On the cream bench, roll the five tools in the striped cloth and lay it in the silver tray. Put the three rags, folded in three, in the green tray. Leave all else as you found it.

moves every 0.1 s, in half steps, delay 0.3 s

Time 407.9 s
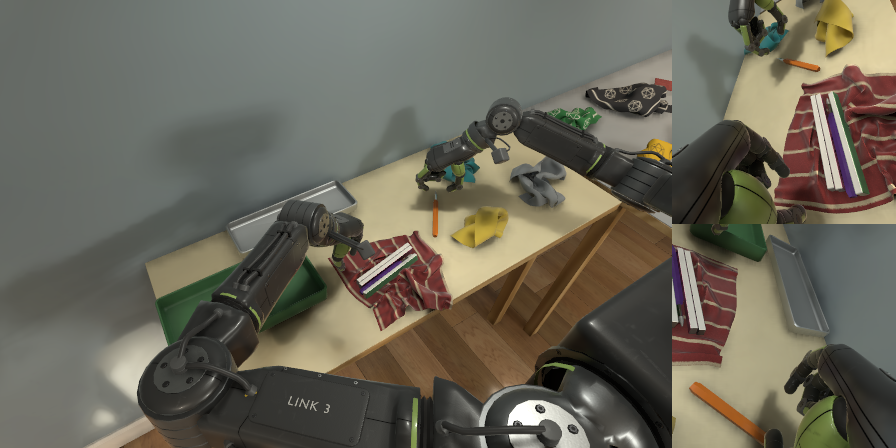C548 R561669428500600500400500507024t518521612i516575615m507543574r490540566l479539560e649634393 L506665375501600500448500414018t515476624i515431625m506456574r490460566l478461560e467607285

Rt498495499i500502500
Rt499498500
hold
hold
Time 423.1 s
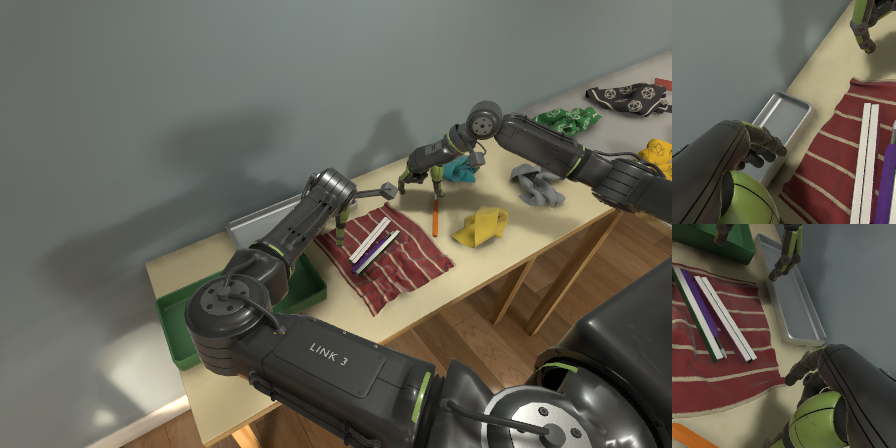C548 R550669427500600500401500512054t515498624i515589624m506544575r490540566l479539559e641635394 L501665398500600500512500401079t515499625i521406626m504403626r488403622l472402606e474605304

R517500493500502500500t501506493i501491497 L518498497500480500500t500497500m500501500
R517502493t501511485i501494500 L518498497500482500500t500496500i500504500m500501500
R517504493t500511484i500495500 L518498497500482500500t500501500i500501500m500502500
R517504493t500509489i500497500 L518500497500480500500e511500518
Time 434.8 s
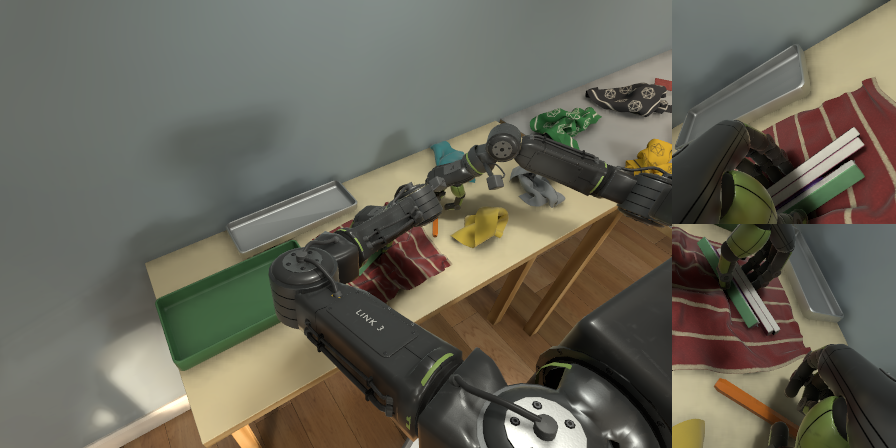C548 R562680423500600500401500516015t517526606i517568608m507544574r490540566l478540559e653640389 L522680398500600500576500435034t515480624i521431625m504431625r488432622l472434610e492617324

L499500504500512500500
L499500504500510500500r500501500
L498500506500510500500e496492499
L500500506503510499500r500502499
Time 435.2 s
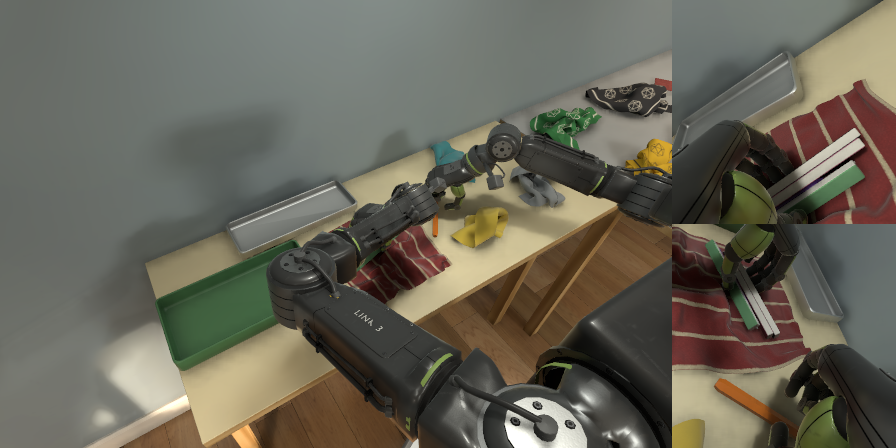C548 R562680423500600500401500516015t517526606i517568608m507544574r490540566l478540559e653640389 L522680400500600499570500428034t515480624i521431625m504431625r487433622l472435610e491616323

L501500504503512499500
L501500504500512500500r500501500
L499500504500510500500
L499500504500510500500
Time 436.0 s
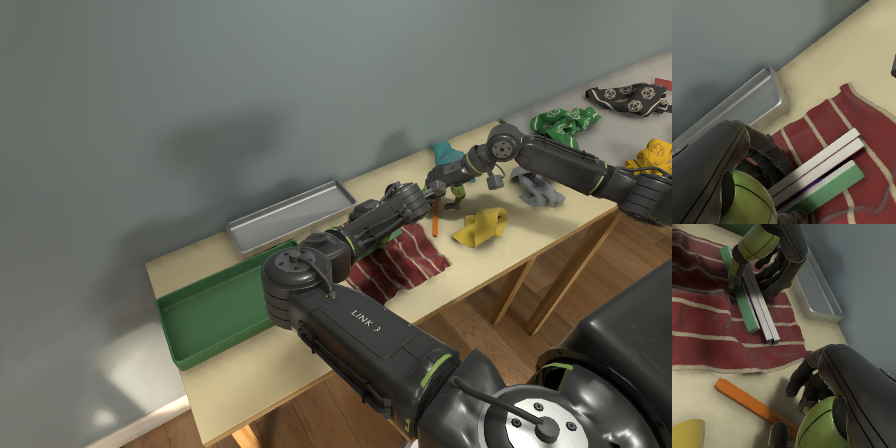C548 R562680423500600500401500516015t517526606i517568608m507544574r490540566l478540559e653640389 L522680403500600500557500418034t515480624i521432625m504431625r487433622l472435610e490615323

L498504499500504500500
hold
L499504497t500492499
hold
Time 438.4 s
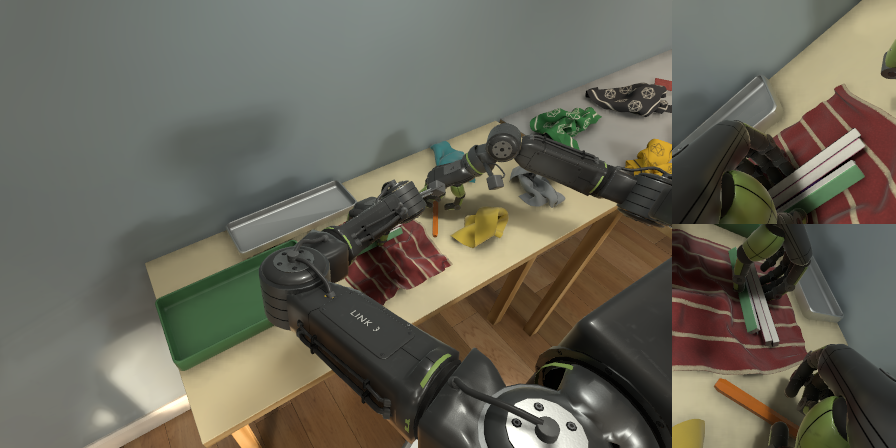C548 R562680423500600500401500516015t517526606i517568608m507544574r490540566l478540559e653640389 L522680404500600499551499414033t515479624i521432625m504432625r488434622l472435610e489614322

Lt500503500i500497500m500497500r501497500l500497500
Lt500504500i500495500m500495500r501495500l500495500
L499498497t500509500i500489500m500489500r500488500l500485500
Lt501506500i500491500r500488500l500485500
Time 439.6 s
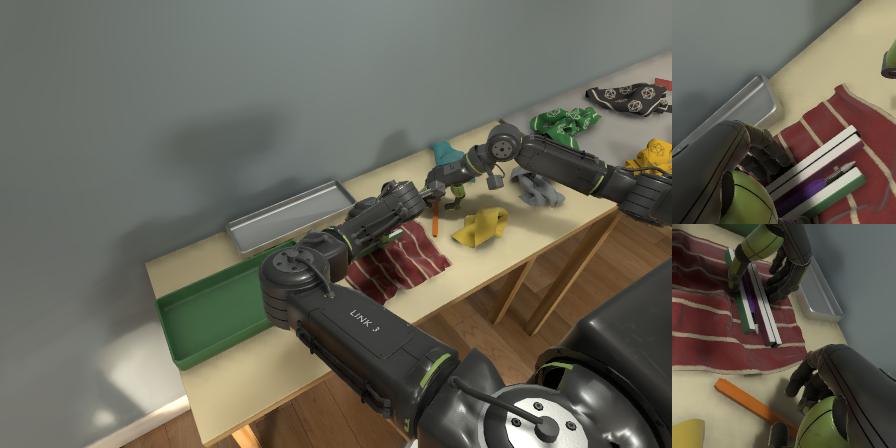C548 R562680423500600500401500516015t517526606i517568608m507544574r490540566l478540559e653640389 L522680404500600499551499414052t515487624i521420625m504420625r487419622l472418610e489615322

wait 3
L501492496
L501486496503500499500
L499474496
L498464493
L495466490
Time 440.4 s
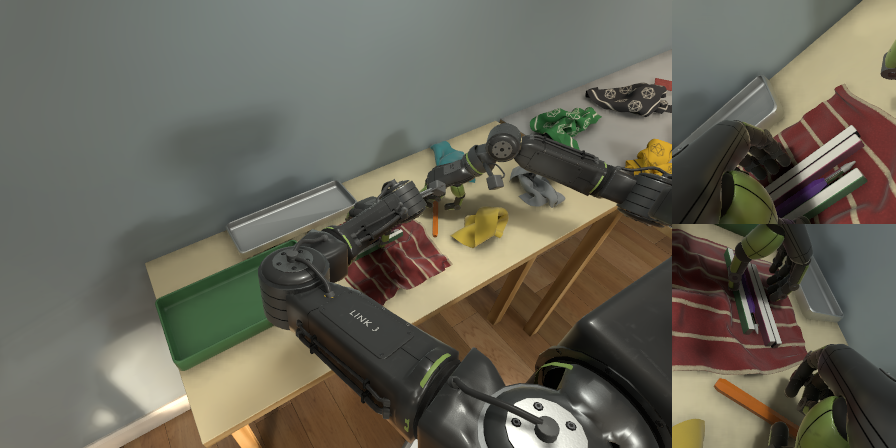C548 R562680423500600500401500516015t517526606i517568608m507544574r490540566l478540559e653640389 L522679404500600500551500414052t515487624i521420625m504420625r487419622l472418610e489614322

L488474486500502500500
L474480477500506500500
L460484468500508500500
L453488464500508500500e462486454
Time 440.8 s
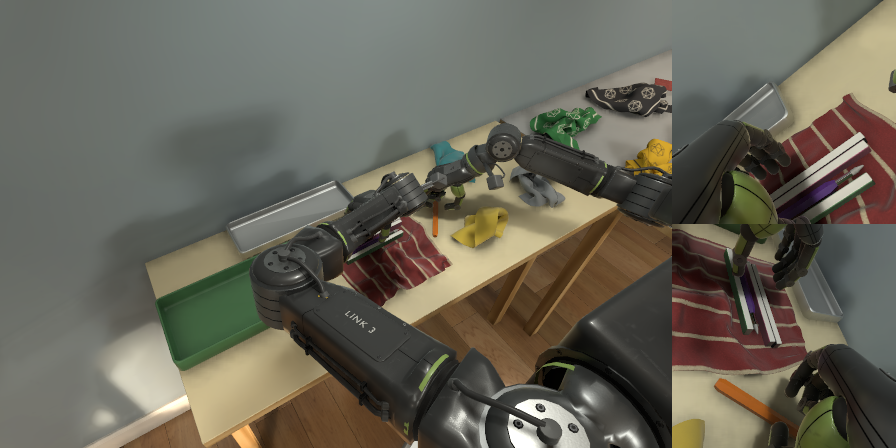C548 R562680423500600500401500516015t517526606i517568608m507544574r490540566l478540559e653640389 L521673403500600500551500414052t515487624i521420625m504420625r487419622l472418610e487612321

L454492465500508500500e466486456
L463496470500506500500e474492462
L474498477500504500500
L487500488
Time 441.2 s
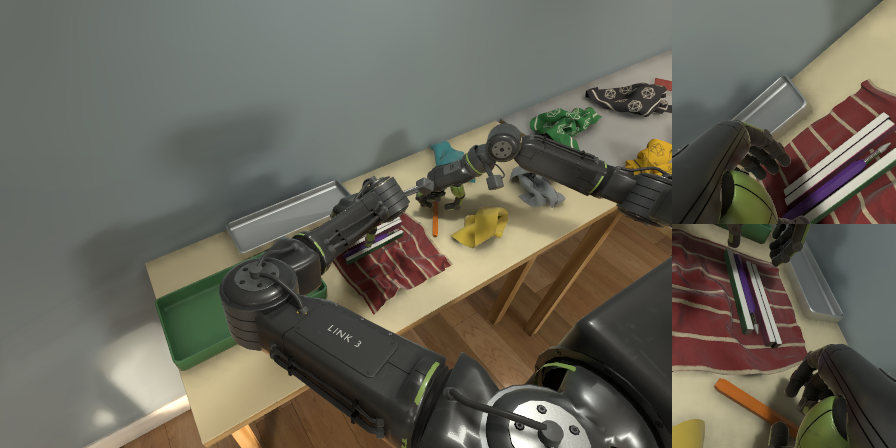C548 R562680423500600500401500516015t517526606i517568608m507544574r490540566l478540559e653640389 L514670397500600501547500412052t515487624i521420625m504420625r487419622l472418610e480609313

hold
L500498500
hold
hold
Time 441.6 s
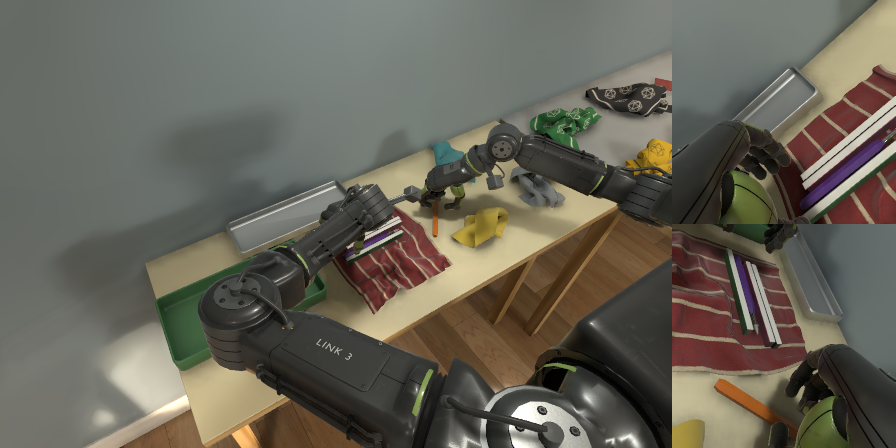C548 R562680423500600500401500516015t517526606i517568608m507544574r490540566l478540559e653640389 L508670393500600501544501410052t515487624i521420625m504420625r487419622l472418610e476608307

Lt500503500i500496501m500505498r500501500
Lt500510501i498488501m500518489r500515495l501507500
Lt500519500i496481500m501531471r501531479l504526493
Lt500521498i495483498m502530458r502538456l507541473
Lt500515497i496487497m501516465r502524453l505533457
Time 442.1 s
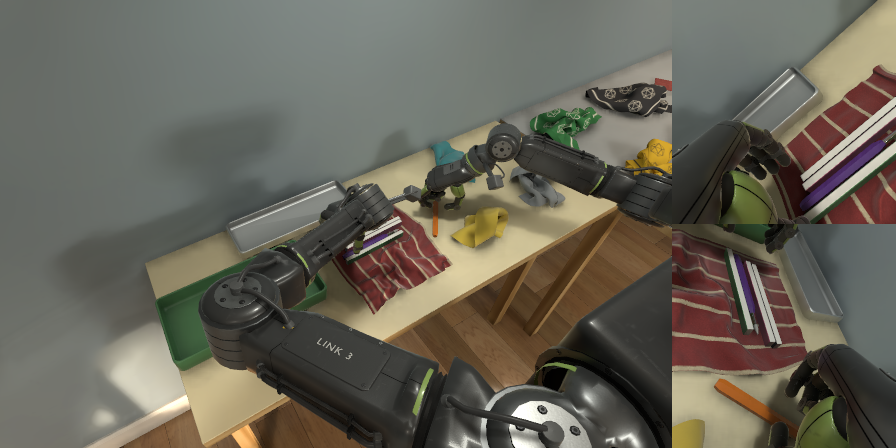C548 R562680423500600500401500516015t517526606i517568608m507544574r490540566l478540559e653640389 L508670393500600500544500410052t515487624i521420625m504420625r487419622l472418610e476608307

Lt500508498m501505483l502515460
Lm501502493l501503480
Lm501501495r500499497l501500495
Lm500500496r500500498l501500498
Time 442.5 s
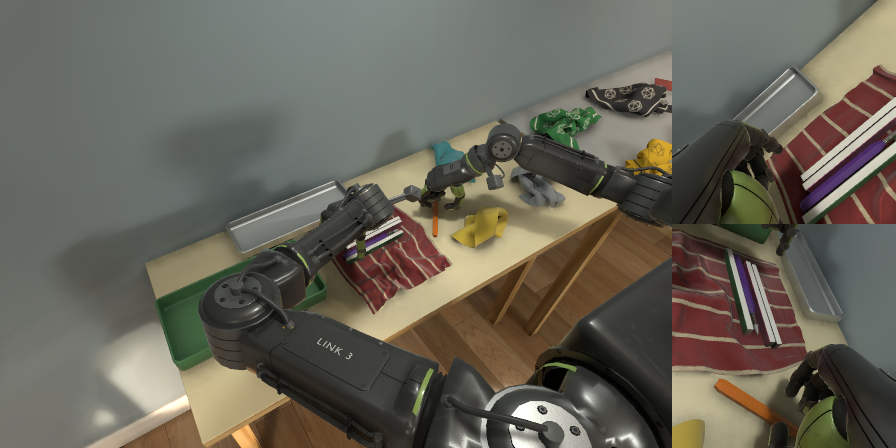C548 R562680423500600500401500516015t517526606i517568608m507544574r490540566l478540559e653640389 L508670393500600501544500410067t515509624i516398625m505455583r489460579l479459583e476608307

Lt500494502i500505502l500499497
R501500498 L497498495t500489502i500511502
R501502498 L492498491l500500498
R501506498 L485500487i500505500
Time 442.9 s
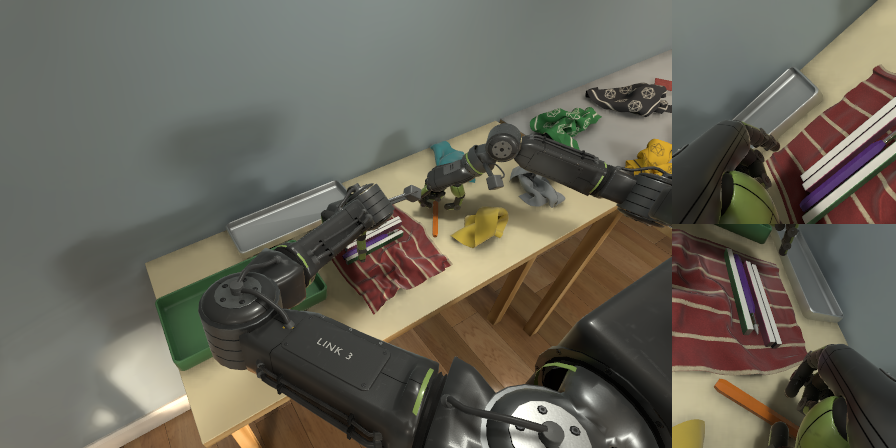C548 R562680423500600500401500516015t517526606i517568608m507544574r490540566l478540559e653640389 L508670393500600500544500410072t515512623i515395624m506457575r490460567l479462563e476608307

R499508497 L480500485t500497500i500503500
R499512497502502501500 L478502483500502500500t500497500i500504500
R501514498 L478506483t500497500i500504500
R501516498 L482508484t500497500i500504500
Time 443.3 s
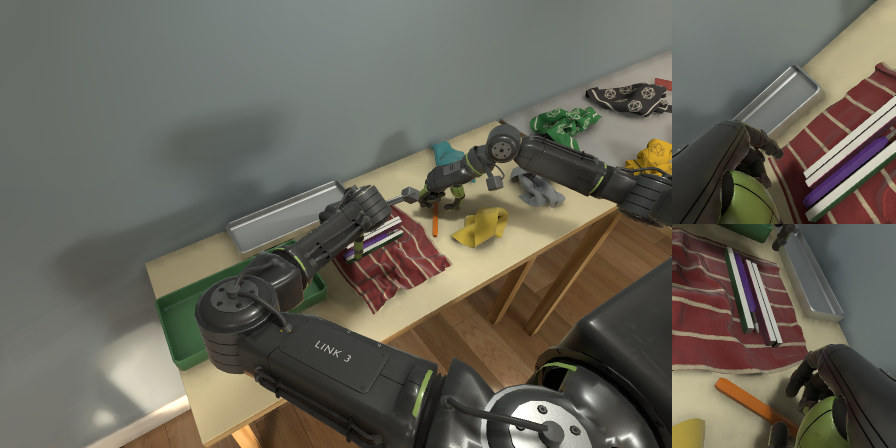C548 R562681423500600500401500516015t517526606i517568608m507544574r490540566l478540559e653640389 L506670391500600501544500410056t515502625i515406626m506456574r490460566l479461560e475608305

R501514498 L489510488t500497500i500504500
R501514498 L494514494500498500500t500497500i500504500
R501512498 L497516495500496500500t500497500i500504500
R501508498 L499514496500494500500t500497500i500504500
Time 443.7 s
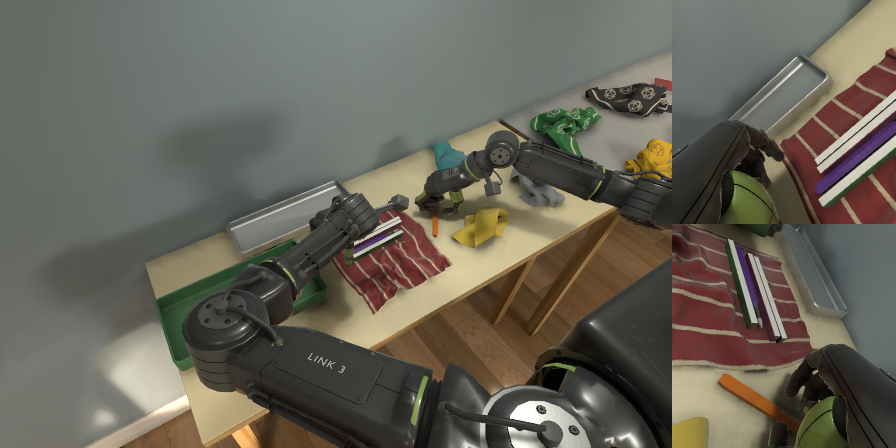C548 R562683423500600501401500517015t517526606i517568608m507544574r490540566l478540559e653641388 L502671389500600500543500410051t515499625i515410626m506456574r490460566l479461560e473608300

R501504498 L501510498t500497500i500504500
L501504498500498500500t500497500i500504500
Lt500497500i500505500
Lt500497500i500504500
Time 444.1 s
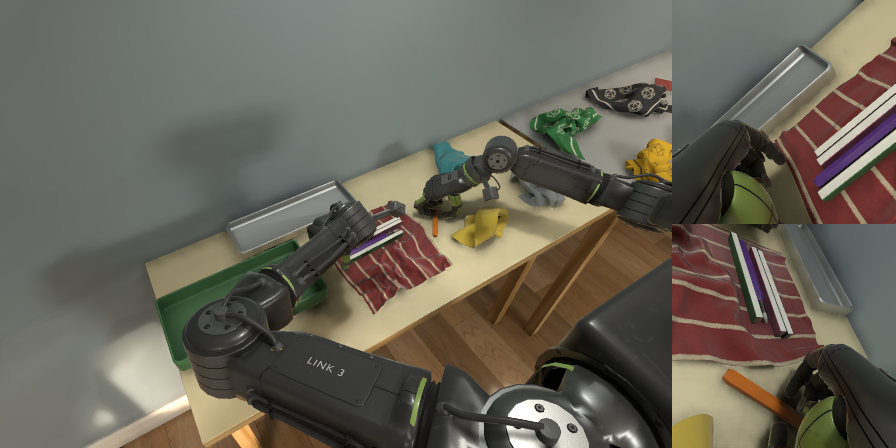C548 R562687423500600501401500517015t517526606i517568608m507544574r490540566l478540559e653643387 L500675387500600500545500411044t515495625i515415626m506456574r490460566l479461560e473610300

Lt500497500i500505500
Lt500497500i500505500
Lt500496500i500505500
R500500500 Lt500496500i500506500
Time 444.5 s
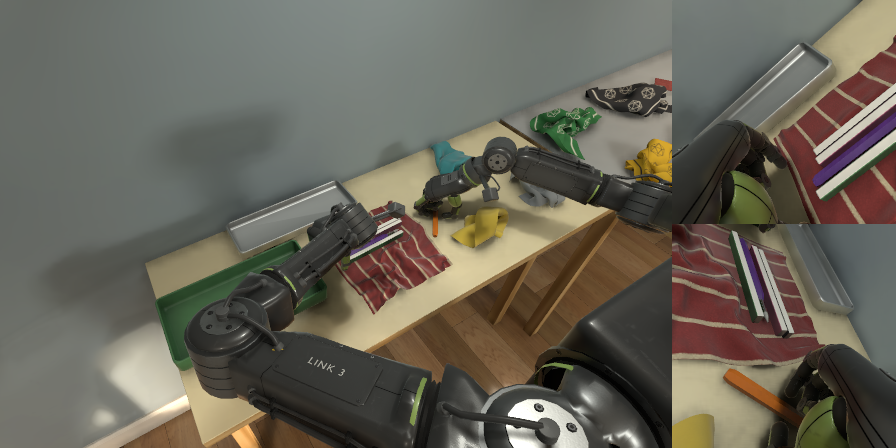C548 R562687423500600501401500517015t517526606i517568608m507544574r490540566l478540559e653643387 L500676387500600500546500411039t515492625i515420626m506456574r490460566l479461560e473611300

Lt500496500i500506500
R501500498 Lt500496500i500506500
R501500498 Lt500495500i500506500
R501502498 Lt500495500i500506500
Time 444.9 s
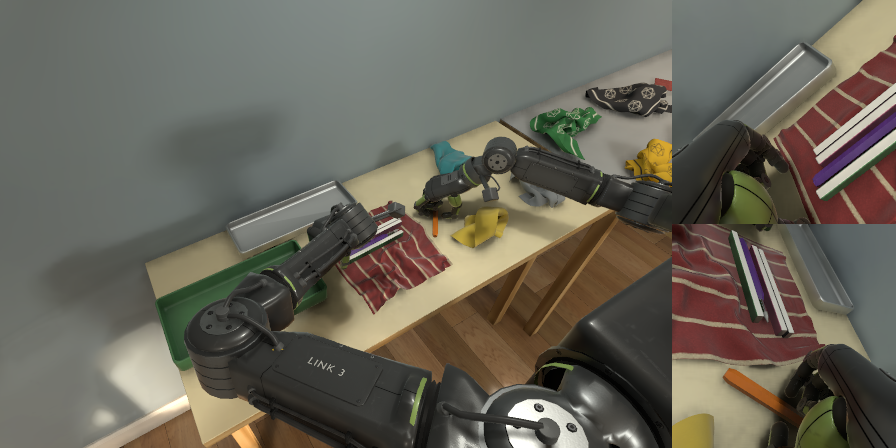C548 R562687423500600501401500517015t517526606i517568608m507544574r490540566l478540559e653643387 L500676387500600500546500411032t515488625i516426626m506456574r490460566l479461560e473611300

R501502498 Lt500495500i500506500
Lt500495500i500506500
R501500498 Lt500494500i500506500
R501502498 Lt499494500i500507500
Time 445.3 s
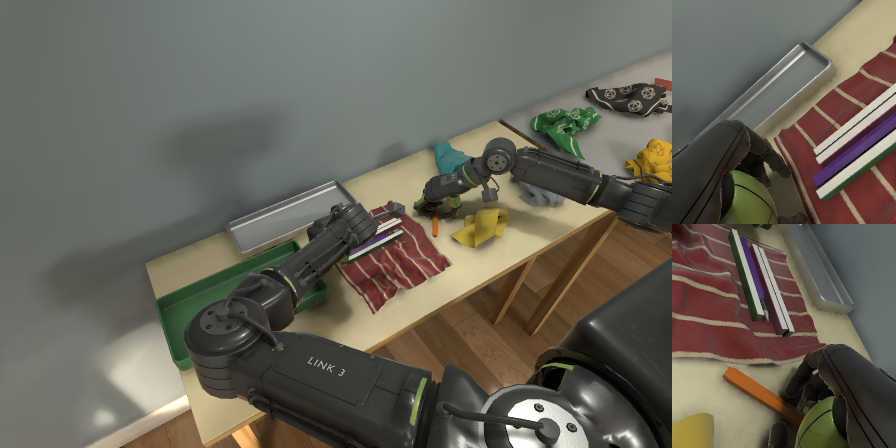C548 R561688423500600501401500517015t517526606i517568608m507544574r490540566l478540559e653643387 L500676387500600500546500411023t515483625i516433626m506456574r490460566l479461560e473611300

Lt500494500i501507500
Lt500494500i501507500
Lt500494499i501506499
Lt500494499
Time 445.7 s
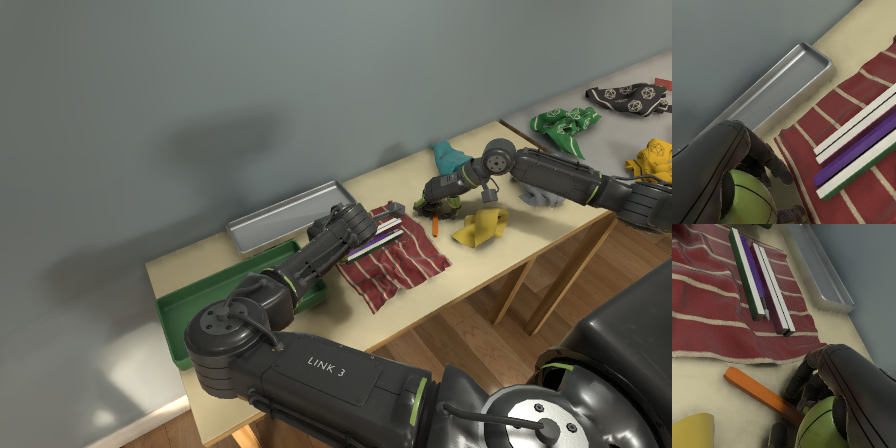C548 R561688423500600501401500517014t517526606i517567607m507544574r490540566l478540559e653643387 L500676387500600500546500411013t515476625i516440626m506456574r490460566l479461560e473611300

Lt500494500
Rt500502500i500499501
Rt500505500i500496501 Lt500496500
Lt500495500
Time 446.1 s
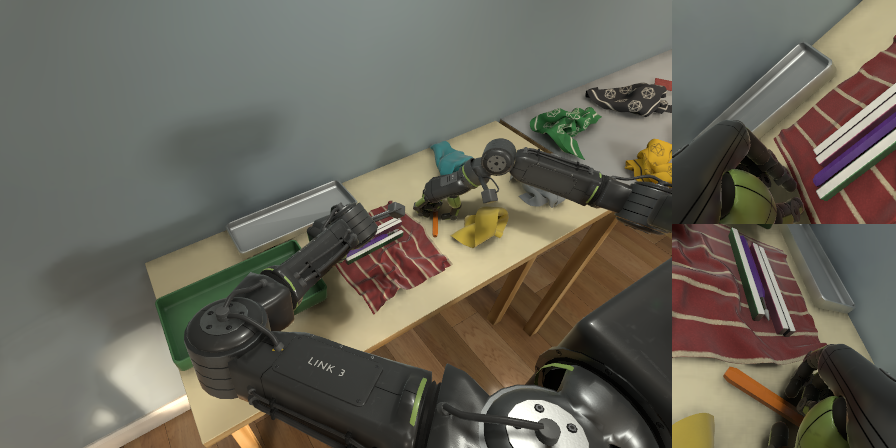C548 R561688423500600501401500517014t517526606i517567607m507544574r490540566l478540559e653643387 L500676387500600500546500411001t515468624i517449625m506456574r490460566l479461560e473611300

Ri500495500 Lt500495500
R503500497t500502500i500495500 Lt500495500
Lt500498499
Rt500497500i500496501 Lt500494498i501506498m500500498r500499498l500500499
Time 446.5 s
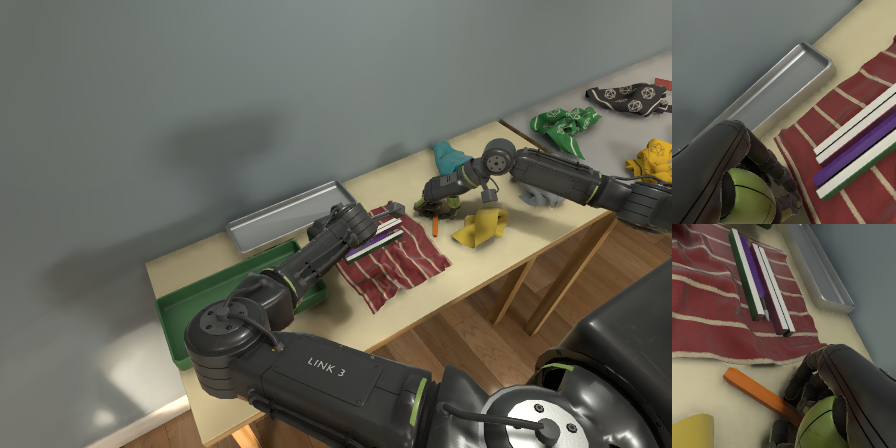C548 R561688423500600501401500517009t517530606i518564607m507544574r490540566l478540559e653643387 L500676387500600500546500411000t515463624i517449625m506456574r490460566l479461560e473611300

Ri500496501 Lt500495498m500500497r500500497l501500497
R503502499i500496500 Lm500500497
R503502499i500495500 Lm500500497r500500497l501499497
Ri500495500 Lm500500497
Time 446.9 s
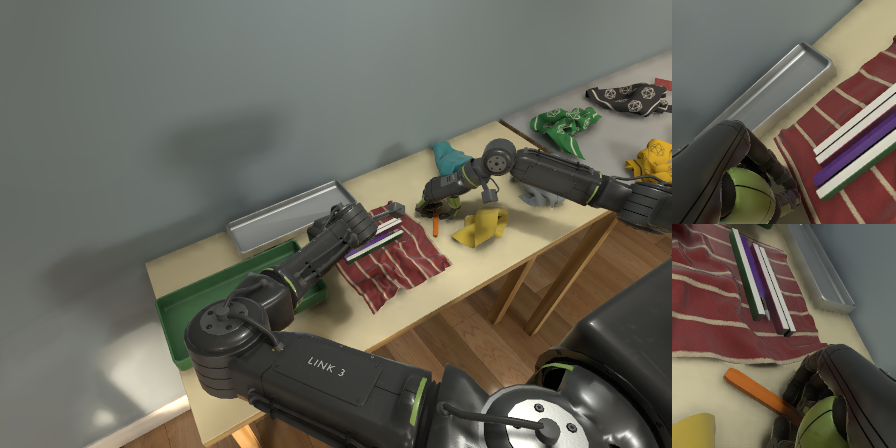C548 R561688423500600501401500517005t517532606i518560607m507544574r490540566l478540559e653643387 L500676387500600500546500411000t515461625i517448626m506456574r490460566l479461560e473611300

Lr500499498
Rt500502499i500500499 Lr500499499
R503502499500500500500t501505498i501498498m500500497r500500497l501500498 Li500504499l500500499
R503500499 Lt500496499
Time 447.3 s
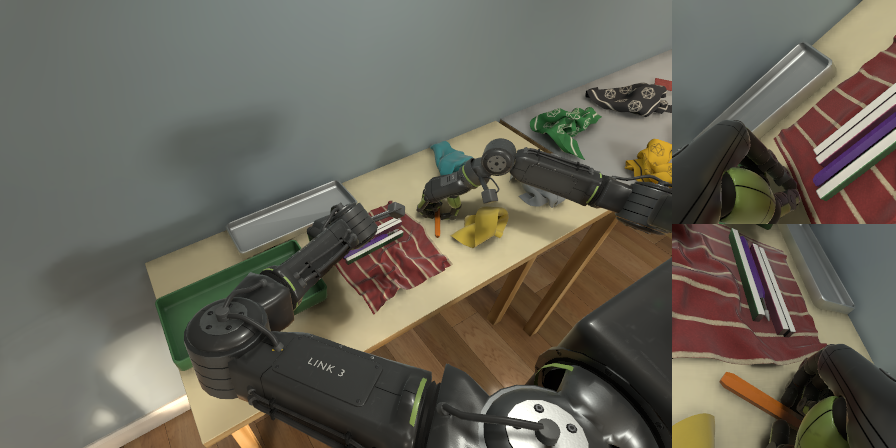C548 R561688423500600501401500517006t517528606i519555608m507544574r490540566l478540559e653643387 L500676387500600500546500411000t515460624i517449625m506456570r490460562l479460556e473611300

Rm500500497r500500497l501500497 Li501504499
Rt500502499m500500497r500500497
Ri500496499m500500497l500500498
Rm500500497r500500497l500500498
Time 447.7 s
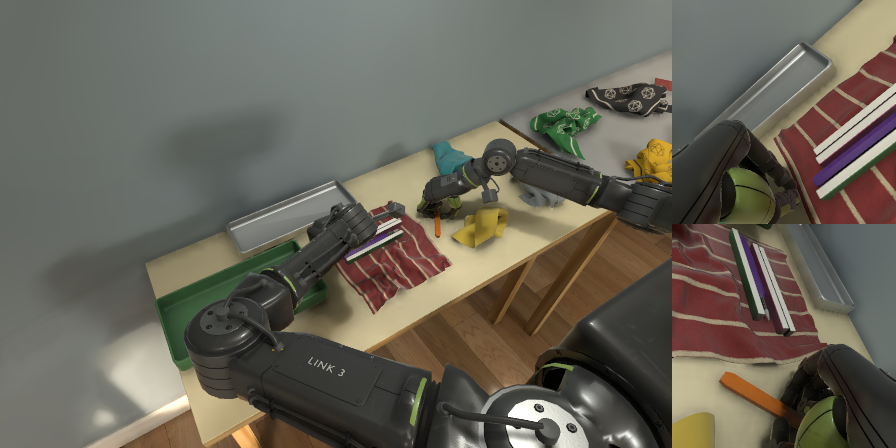C548 R562688423500600501401500517003t518531606i519555607m507544572r491540564l479540558e653643387 L500676387500600500546500411000t515460624i517449626m506456569r490459561l479460555e473611300

hold
R501496498m500500497r499501498l500501498
R501490498
R500484500
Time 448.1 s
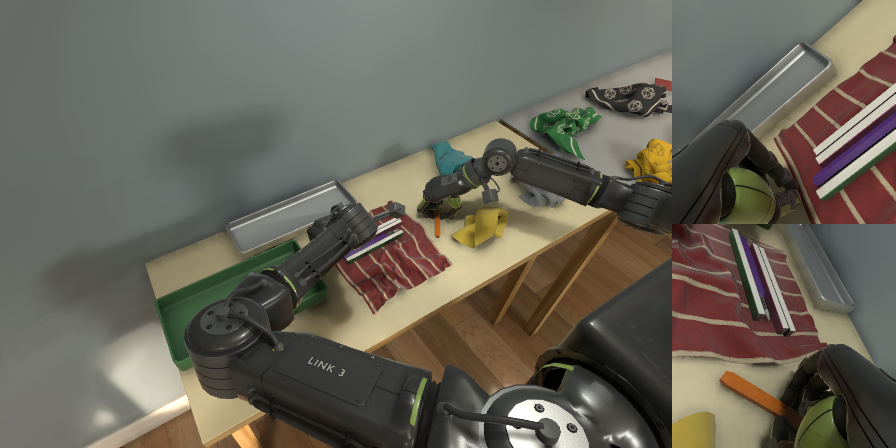C548 R562688423500600501401500517003t518532606i519555608m507544568r491540561l479540555e653643387 L500676387500600500546500411000t515461624i517449625m506456569r490459561l479460555e473611300

R500480500t500501499i501496497m500501498r500501499l500501499
R501482498
R501482498 L501498498
R501482498r500501499
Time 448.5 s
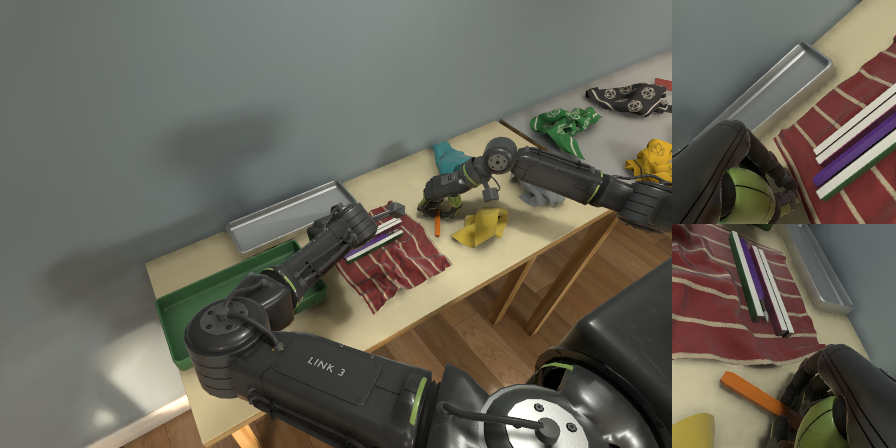C548 R562687423500600501401500517003t518532606i519555608m507544566r490541559l479541553e653643387 L500676387500600500546500411000t515461624i517449625m506456569r490459561l479460555e473611300

R501482498 Li500503499
R501488498
hold
hold
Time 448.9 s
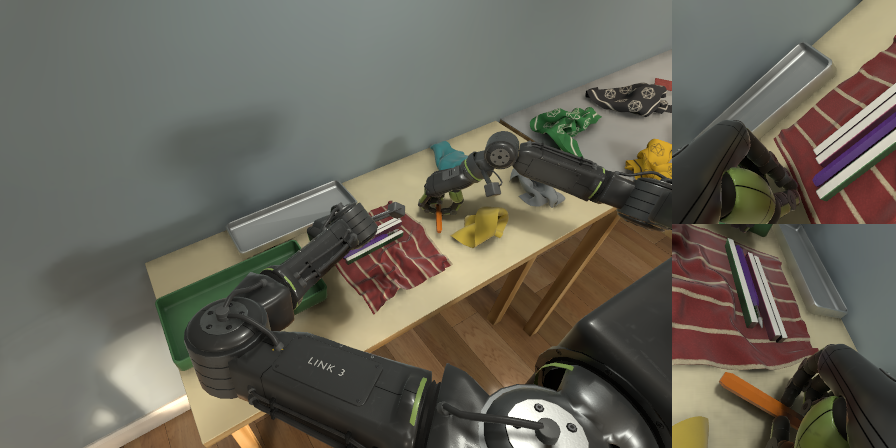C548 R562684423500600501401500517004t518531606i519555607m507545564r490541558l478542553e653641388 L500676387500600500546500411000t515461624i517449625m506456569r490459561l479460555e473611300

L503502499
L503504499500498500500t501496498
L501506496
L501508496500498500500i501502499e503500505
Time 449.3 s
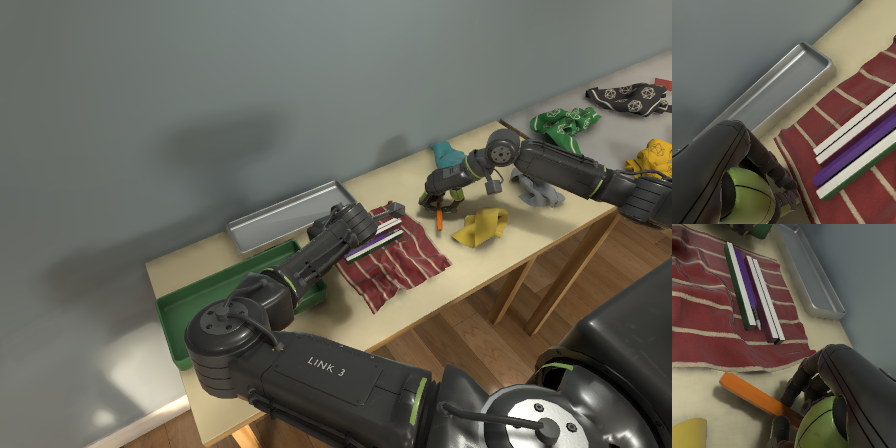C548 R562682423500600501401500517004t518531606i519555607m507545564r490542558l478542553e653641388 L500676387500600500546500411000t515461624i517449625m506456569r490459561l479460555e473611300

L503512497500496500500
L504512499500494500500t500496499
L506514502500494500500
L508512502500496500500
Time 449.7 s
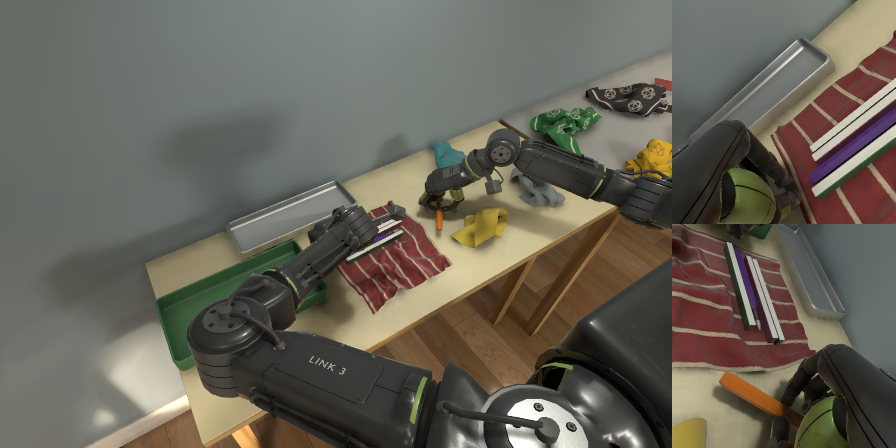C548 R562682423500600501401500517004t518531606i519555607m507545564r490542558l478542553e653641388 L501678387500600500547500412000t515461624i517450625m506456569r490459561l479460555e473611300

L511506504500498500500i500499500
L513500506t500495498l500500501
L515498507t500496498m500500501r500500501
L515498507
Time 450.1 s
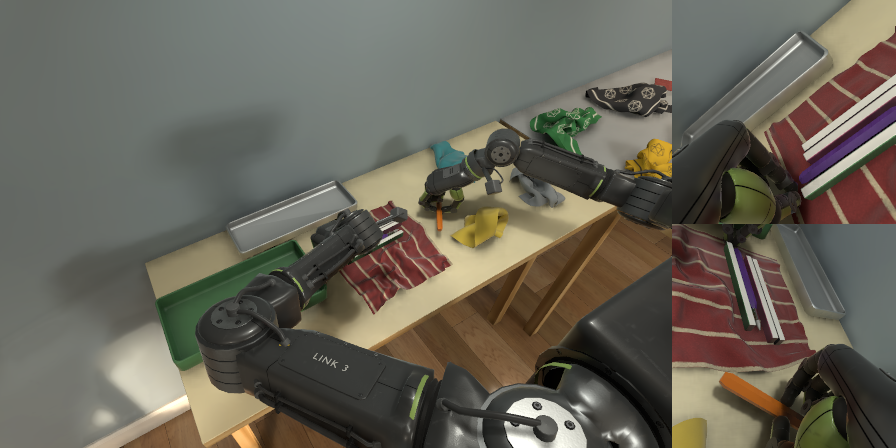C548 R562682423500600501401500517004t518531606i519555607m507545564r490542558l478542553e653641388 L502681388500600500551499414000t515462624i518452625m506456569r490459561l479460555e475613302

L513498506t500495499l501500500
L509498505t500495499m500500499r500500499
L508498502
L508498502t500495498
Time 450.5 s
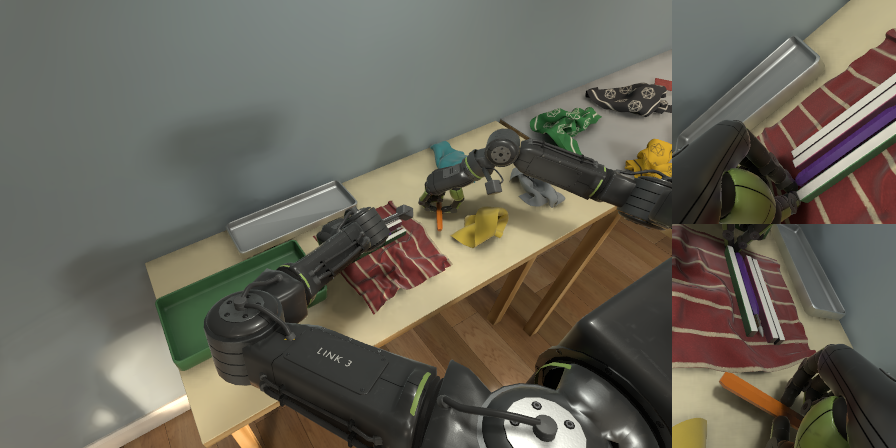C548 R562682423500600501401500517004t518531606i519555607m507545564r490542558l478542553e653641388 L505681390501600500551499414000t515463624i518452625m506456569r490459562l478460556e476614305

hold
hold
hold
R497494497500502500500 L499494497500502500500t500496499
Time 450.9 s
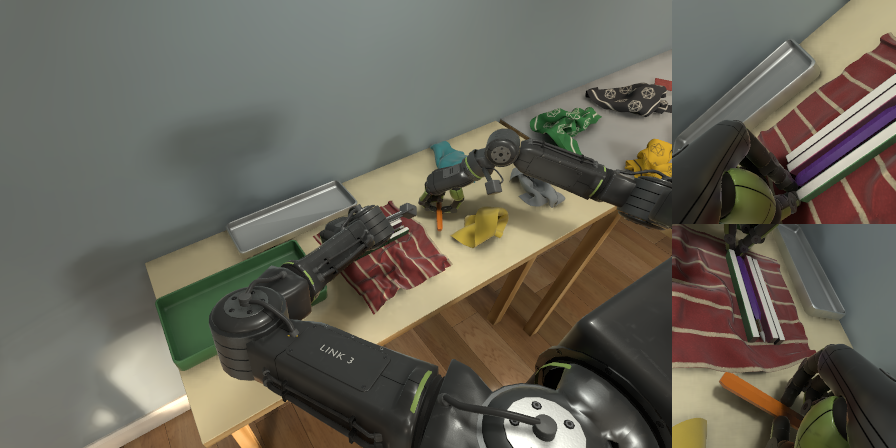C548 R562682423500600501401500517004t518531606i519555607m507545564r490542558l478542553e653641388 L507681391500600500551499414000t515462624i518451625m506456568r490459561l479460555e477615306

R495490496500504500500 L497490495500506500500t500499499i500495501m500500501r500500501
R493488496500506500500 L494486494502510501500t500508500i499483503m500500503r500500502l500500502
R493484496500510500500 L492482491502514501500t500514500i498478502m500500505r500501505
R489480494500512500500 L490480491500516500500t500514500i498480500m500500505
R487480496500514500500 L488478492500520500500t500508500i498489498r500500502l500500502e486478483
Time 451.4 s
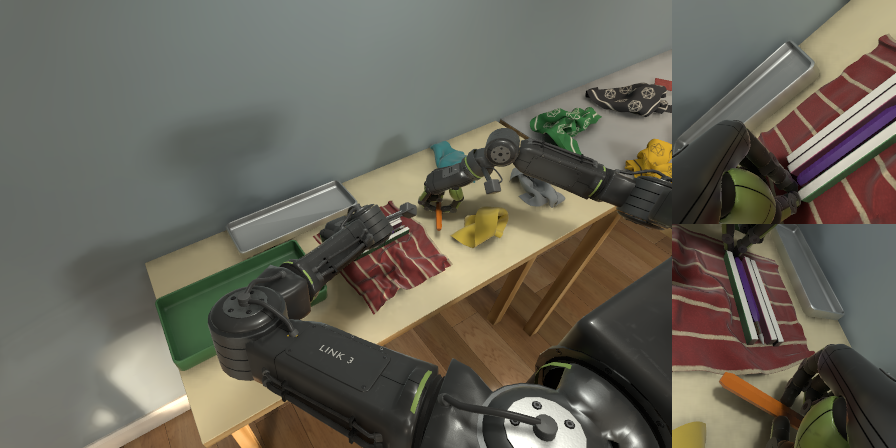C548 R561682423500600500402500518004t518531606i519555607m507545564r490542558l478542553e653641388 L506681391500600500550499413000t515463624i518452625m506456568r490459561l479460555e477614306

R485482493500514500500 L487480494500522500500i499496499r500500501e486476483
R485482493500514500500 L489482494500520500500i499499500
R483484493501514498500 L489482494500520500500t500499501
R484486491501514498500 L489482494500522500500l501501501
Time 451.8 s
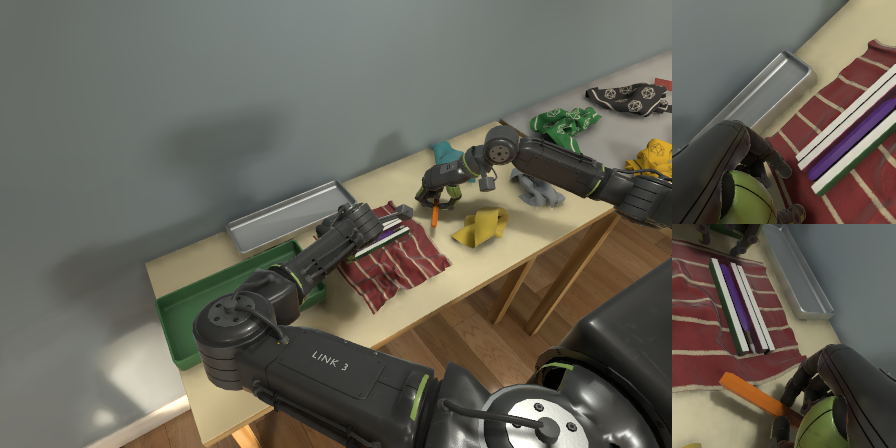C548 R559678422499600500404499527004t518531606i519555607m507545564r490542558l478542553e652641389 L504677389500600500538500407018t514476624i516430626m506456574r490460566l478460558e474611302

R484488491500516500500 L487482496500522500500
R483492493500516500500 L486484498500520500500t500499500
R482494490500514500500 L485484500501520498500
R482496490500514500500 L487484500501522498500
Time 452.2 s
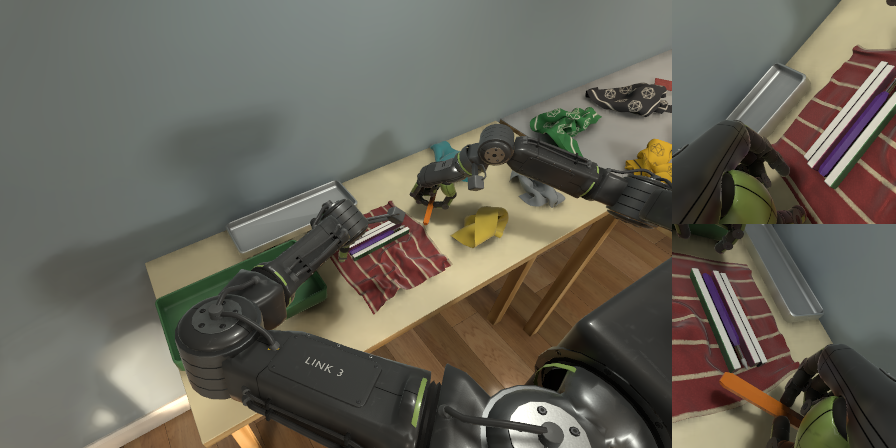C548 R555675421500600500407500537004t518531606i519555607m507545564r490542558l478542553e648641389 L502673388500600500522500403019t515476624i515429626m506456574r490460566l479461559e472607298

R480496490500514500500 L487486500500522500500
R480496490501516498500 L487486500500520500500
R479496487501516498500 L487486502500520500500
R479496487500516500500 L487486502500522500500t500499500
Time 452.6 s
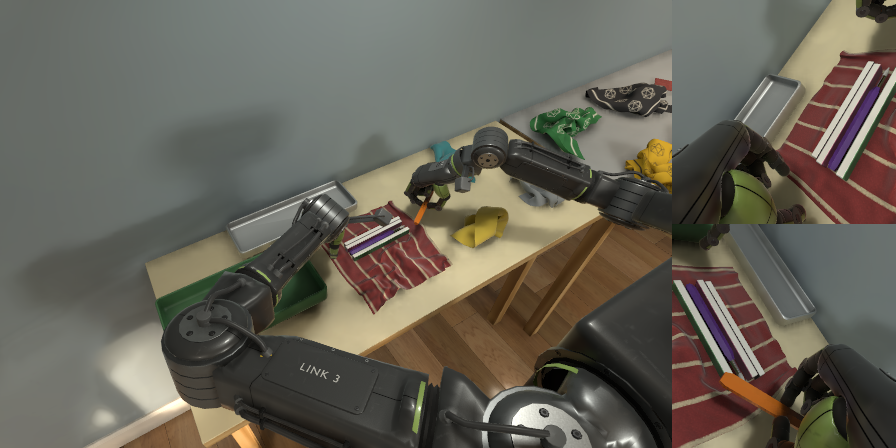C548 R551674419500600500412500547004t518531606i519555607m507545564r490542558l478542553e644642389 L498670388500600500506500400018t515476625i515429626m506456574r490460566l479461560e470604295

R479496487500516500500 L489486503502522501500
R478496489500516500500 L489488503502522501500e501492504
R477496486502514501500 L488490505500522500500
R477496486502514501500 L488490505500520500500
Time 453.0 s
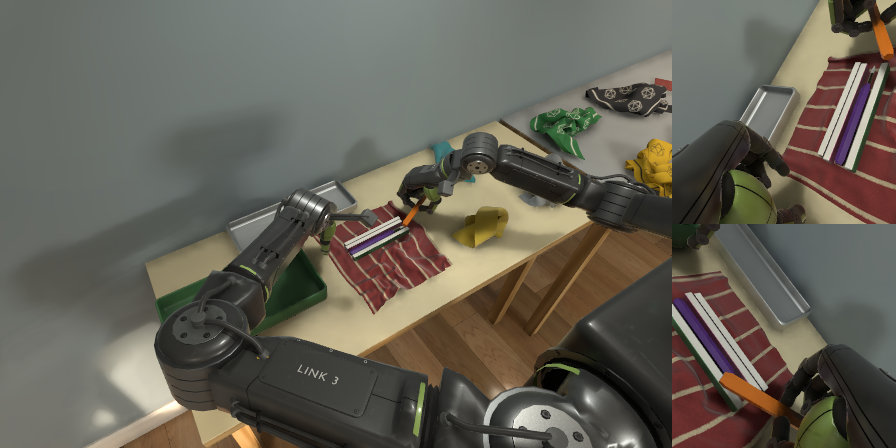C548 R546674417500600499418500558004t518531606i519555607m507545564r490542558l478542553e639644388 L495668389500600500490500400018t515475625i515429626m506456574r490460566l479461560e470603294

R475496486500514500500 L489492503500520500500
R475496486500514500500 L488492505500522500500
R475496486500514500500 L490492505500522500500
R476498484500514500500 L490492505500522500500
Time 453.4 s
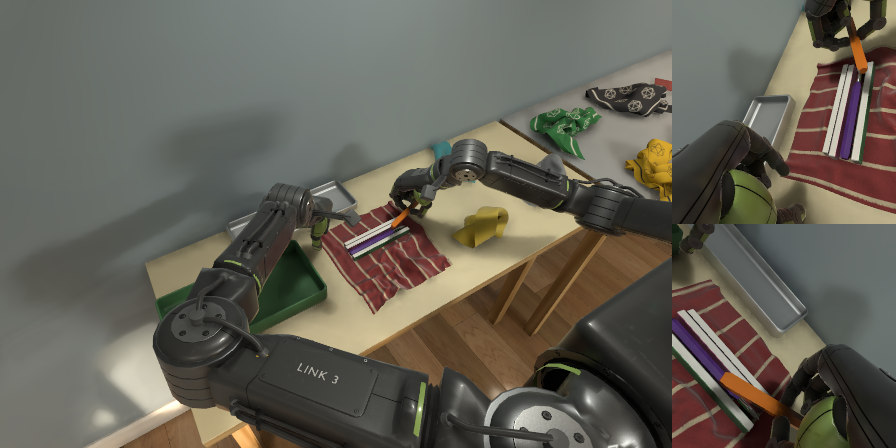C548 R541673414500600500424500565004t518531606i519555607m507545564r490542558l478542553e633645387 L492666390500600500476500403017t515475624i515429626m506456574r490460566l479461560e470602294

R474498483500514500500 L490494505500522500500
R474498483500512500500 L491494508500520500500
R474500483500512500500 L491494510500520500500
R472504483502510501500 L489494509500522500500
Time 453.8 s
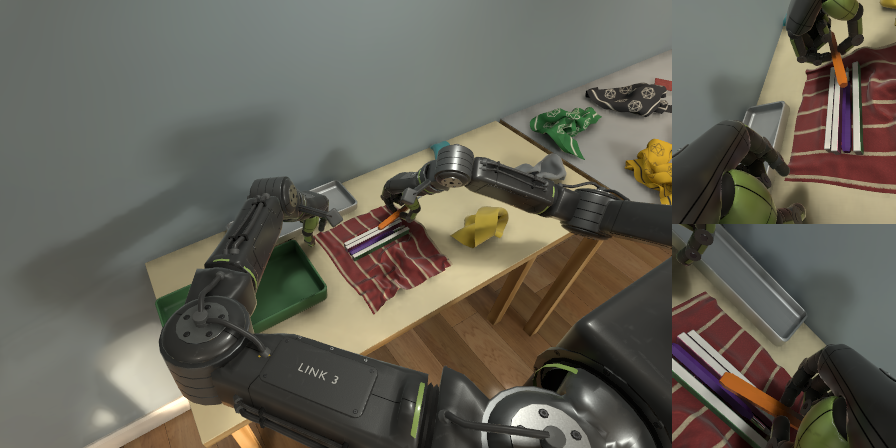C548 R535673411500600500433500574004t518531606i519555607m507545564r490542558l478542553e625646385 L489665391500600500459500409017t515475624i515429626m506456574r490460566l479461560e470604296

R471510480503510499500 L491494510500522500500
R469514480500510500500 L491496510499520502500
R472512483500508500500 L491496510499518502500
R478512485500506500500 L493496508500514500500
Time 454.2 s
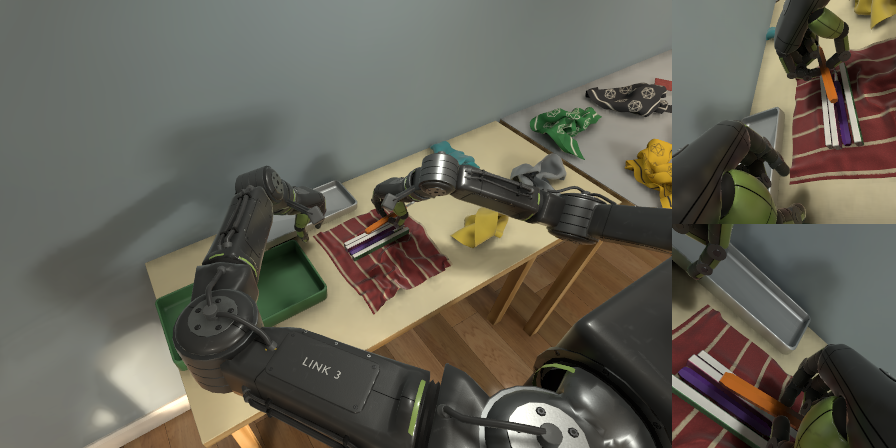C548 R528674408500600500440500580004t518531606i519555607m507545564r490542558l478542553e617646383 L487664393500600500444501417017t515475624i515429626m506456574r490460566l479461560e472607300

R483508486500504500500t499501499 L496496507500510500500
R488506490500504500500 L499496504500508500500
hold
hold
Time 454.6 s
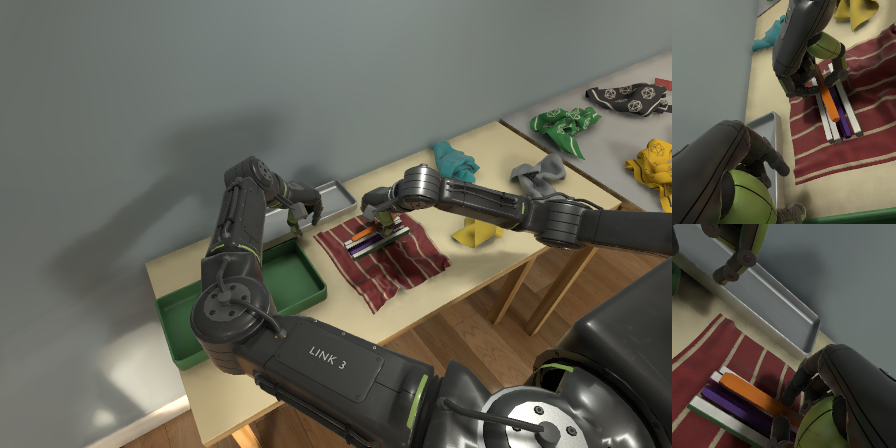C548 R522676404501600500444500583004t518531606i519555607m507545564r490542558l478542553e610647379 L484664395500600500434500425017t515475624i515429626m506456574r490460566l479461560e475608306

hold
hold
hold
R504498501 L504496501
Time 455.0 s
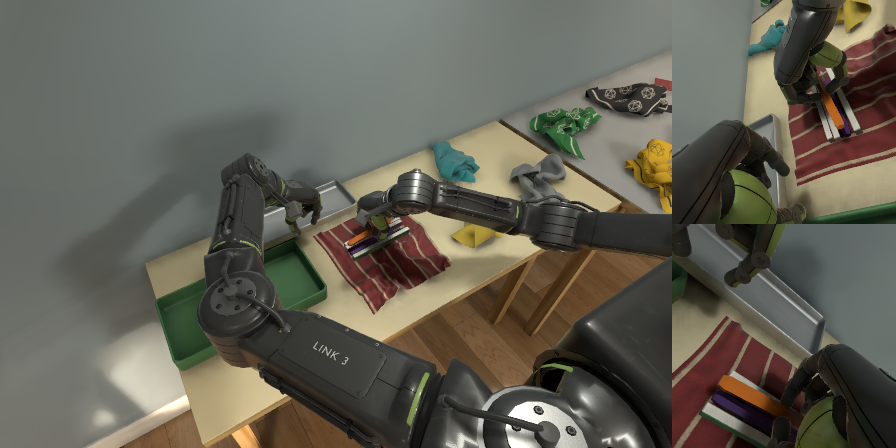C548 R520678403501600500446500584004t517531606i519555607m507545564r490542558l478542553e608647378 L484663396500600500431500428017t515475624i515429626m506456574r490460566l479461560e476608307

hold
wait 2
R504498499499502502500
R504500499499504502500 L503498499
R506502500500506500500
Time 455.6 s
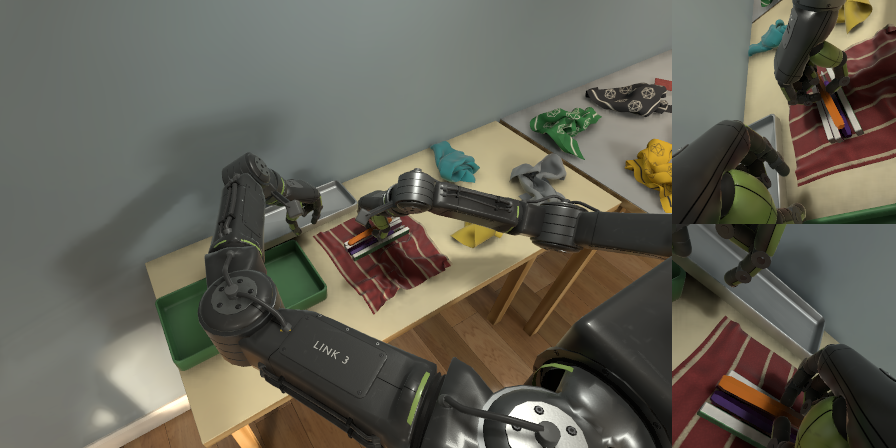C548 R520678403501600500446500584004t517531606i519555607m507545564r490542558l478542553e609647378 L484663396500600500431500428017t515475624i515429626m506456574r490460566l479461560e477608308

R504504499500508500500
R504508499500506500500
R506510500502506501500
R506512500
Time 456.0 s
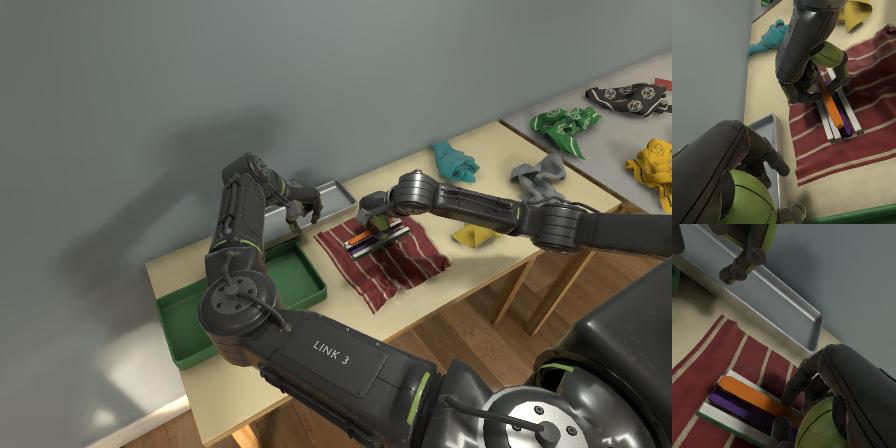C548 R521678403500600500449500586004t517531606i519555607m507545564r490542558l478542553e609647378 L484663396500600500431500428017t515475624i515429626m506456574r490460566l479461560e477608308

R504512499
R502510501
R502506501
R503502499
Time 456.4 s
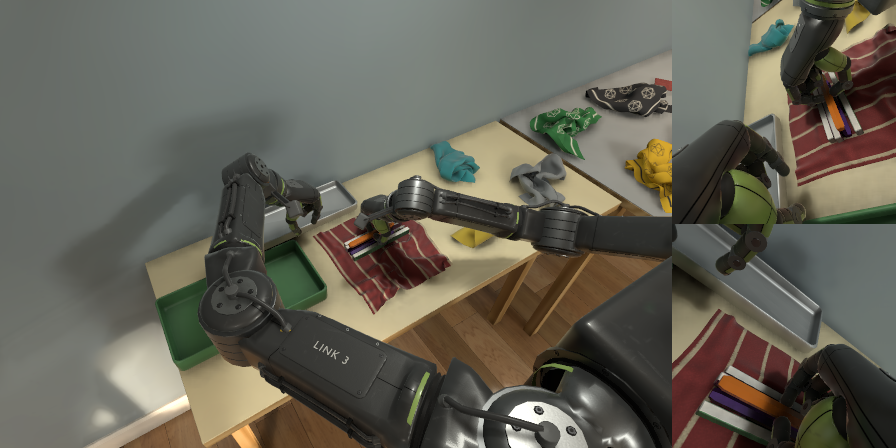C548 R521681403500600500452500588004t517531606i519555607m507545564r490542558l478542553e609649377 L484663396500600500431500428017t515475624i515429626m506456574r490460566l479461560e477608308

hold
hold
hold
hold
